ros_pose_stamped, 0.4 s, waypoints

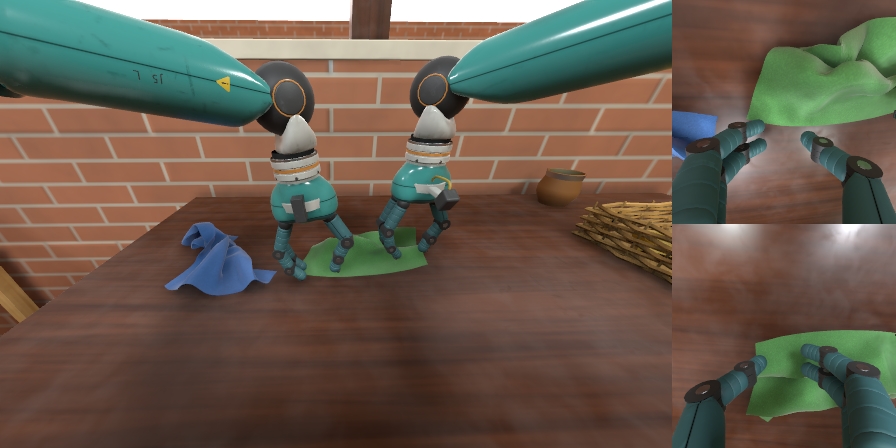R 528 -129 37, 0 1 -100, -16 99 1, 37, tips 0 -27 146, 12 26 147, -12 26 147. L 484 29 29, 0 -13 -99, -1 -99 13, 38, tips 0 27 146, 12 -29 147, -12 -27 147. Base. Head 0 29. Camera 199 0 260, 88 0 -48, 0 -100 0
right_pose: {position: {x: 0.5280, y: -0.1290, z: 0.0373}, orientation: {x: -0.080, y: 0.997, z: 0.004, w: 0.002}}
right_gripper: {position: 0.0366}
right_thumb: {thumb_x: 0.0000, thumb_y: -0.0275, thumb_z: 0.1456}
right_index: {index_x: 0.0115, index_y: 0.0262, index_z: 0.1466}
right_middle: {middle_x: -0.0115, middle_y: 0.0262, middle_z: 0.1467}
left_pose: {position: {x: 0.4842, y: 0.0294, z: 0.0288}, orientation: {x: 0.998, y: -0.005, z: 0.000, w: 0.066}}
left_gripper: {position: 0.0378}
left_thumb: {thumb_x: 0.0000, thumb_y: 0.0271, thumb_z: 0.1457}
left_index: {index_x: 0.0115, index_y: -0.0290, index_z: 0.1473}
left_middle: {middle_x: -0.0115, middle_y: -0.0266, middle_z: 0.1471}
base: {forward: 0.0000, left: 0.0000, turn_left: 0.000}
head: {pan: 0.000, tilt: 0.499}

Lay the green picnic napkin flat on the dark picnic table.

right_pose: {position: {x: 0.5249, y: -0.1304, z: 0.0229}, orientation: {x: -0.142, y: 0.990, z: 0.004, w: 0.002}}
right_gripper: {position: 0.0365}
right_thumb: {thumb_x: 0.0000, thumb_y: -0.0268, thumb_z: 0.1456}
right_index: {index_x: 0.0115, index_y: 0.0257, index_z: 0.1465}
right_middle: {middle_x: -0.0115, middle_y: 0.0257, middle_z: 0.1466}
left_pose: {position: {x: 0.4955, y: 0.0303, z: 0.0199}, orientation: {x: 1.000, y: 0.007, z: 0.000, w: -0.006}}
left_gripper: {position: 0.0362}
left_thumb: {thumb_x: 0.0000, thumb_y: 0.0272, thumb_z: 0.1457}
left_index: {index_x: 0.0115, index_y: -0.0259, index_z: 0.1465}
left_middle: {middle_x: -0.0115, middle_y: -0.0263, middle_z: 0.1472}
base: {forward: 0.0000, left: -0.0001, turn_left: 0.000}
head: {pan: 0.000, tilt: 0.502}
